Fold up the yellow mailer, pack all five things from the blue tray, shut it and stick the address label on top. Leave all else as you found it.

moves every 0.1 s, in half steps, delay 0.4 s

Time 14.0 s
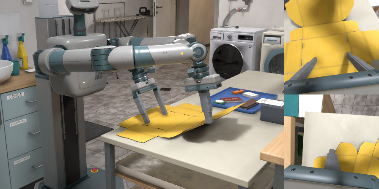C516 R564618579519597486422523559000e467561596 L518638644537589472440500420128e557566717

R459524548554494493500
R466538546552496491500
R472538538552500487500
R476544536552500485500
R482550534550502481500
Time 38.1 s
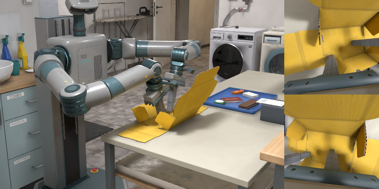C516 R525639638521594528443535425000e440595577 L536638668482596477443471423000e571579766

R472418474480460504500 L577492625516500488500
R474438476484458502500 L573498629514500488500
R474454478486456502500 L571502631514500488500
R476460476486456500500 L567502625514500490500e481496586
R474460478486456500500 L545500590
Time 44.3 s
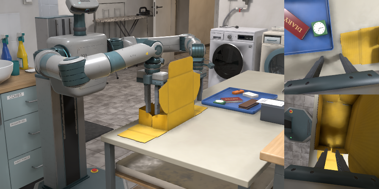C516 R513624620501600499580499440034e441569576 L572640710501600501441501419066e567574794

L476442468
L470440460
L468442456e504468466
L478450470
L498464496
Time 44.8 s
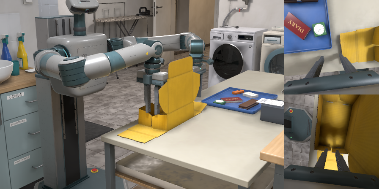C516 R513624620501600499580499440033e441569576 L570634709501600502441502419066e568572792

L524508532
R496518504502500502500 L541550556
L535588550
L518598526
L498574500
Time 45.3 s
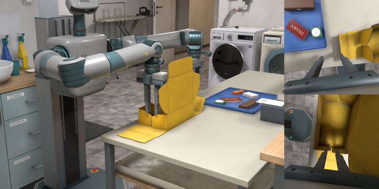C516 R513624620501600499580499440033e441569576 L567623704500600501440501420070e568566787

L486538484
L484498480
L486468482
L480436476e504466474
L474412466e504452468
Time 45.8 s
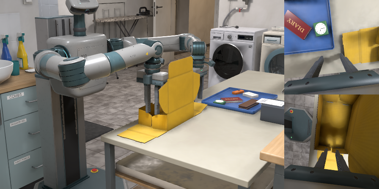C516 R513624620501600500580499440033e441569576 L572638710500600500441500419070e567574795

L466400456
L461402446
R496518504 L455410438
L447420429
L441432419
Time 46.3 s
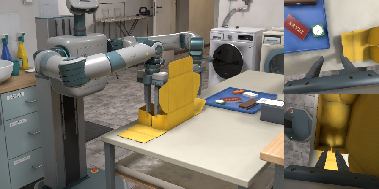C516 R513624620500600499580499440033e441569576 L569630706500600500441500420069e568571791

L437446415496500502500
L447468425488500510500
L463492444476500518500
L476508460468500524500e506538536
L484514466462500528500e503546552
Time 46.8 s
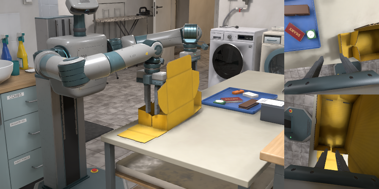C516 R513623620501600499580498440033e441569576 L559613693501600500441501420069e569561778

L484514468462500528500e501550556
Re498508498 L486514466462500528500
L484512466462500528500
L486510466462500528500
L486514464462500526500
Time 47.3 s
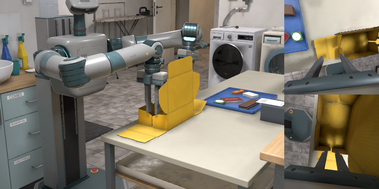C516 R513624620501600499580498440031e441569576 L553612683488598483442479421070e569563775

L486518460464500524500
L485526450470498522500
L481534442476500518500
L477536440484500512500
L473536446
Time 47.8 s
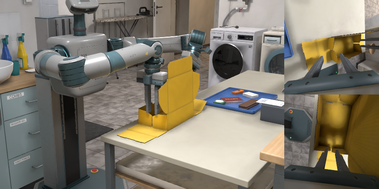C516 R513624620502600499580498440031e440569576 L550615676470586460448450431070e569574785

L478524462
hold
L494504492
hold
hold
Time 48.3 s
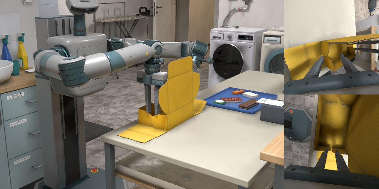C516 R513624620502600500580498440031e440569576 L546622666462577449454436438070e569584784

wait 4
L498500500
hold
hold
L516494542510500492500
L533488588522500484500
L549482627530498478500
Re502512500 L557482639534500476500e487446564
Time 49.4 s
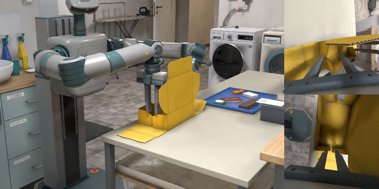C516 R513624620502600500580498440031e440569576 L545623664462577448454436438070e570585782

L561492631538500474500
L563502621540500472500
L565512609542500470500
L567516603542500468500
L569518597544500468500
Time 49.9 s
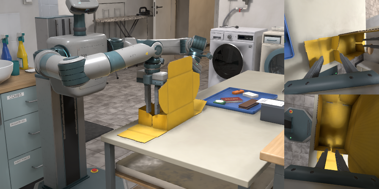C516 R513624620502600499580498440031e440569576 L553621683471587460448451430070e568579791

L565524591542500470500e500478494
L551550571534500476500e500496498
L533574548524500482500
L518568526514500490500
L508542512
